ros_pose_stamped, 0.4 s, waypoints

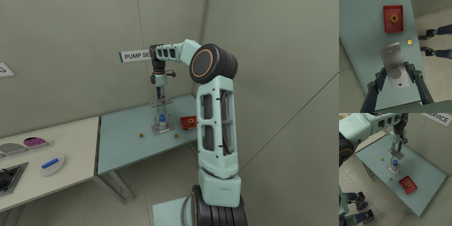R 607 62 269, 0 0 -100, -98 -19 0, 61. Base. Camera 4 119 691, 74 -14 -66, -19 -98 0
pose: {position: {x: 0.6065, y: 0.0620, z: 0.2692}, orientation: {x: 0.771, y: -0.636, z: -0.001, w: 0.002}}
gripper: {position: 0.0611}
base: {forward: 0.0000, left: 0.0000, turn_left: 0.000}

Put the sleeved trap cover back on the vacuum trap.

pose: {position: {x: 0.6057, y: 0.0602, z: 0.2101}, orientation: {x: 0.772, y: -0.636, z: 0.000, w: 0.003}}
gripper: {position: 0.0517}
base: {forward: -0.0002, left: 0.0001, turn_left: 0.000}
